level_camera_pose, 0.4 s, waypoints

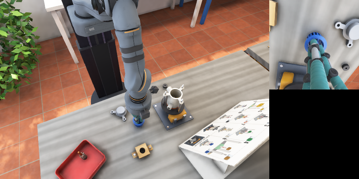R -8 691 322, 0 100 0, -99 0 12, 9. Base. Camera 1581, -3 81 58, 100 4 0
R498673331500600500401500512009 B500500500

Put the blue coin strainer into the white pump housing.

R505637334500600500401500512000
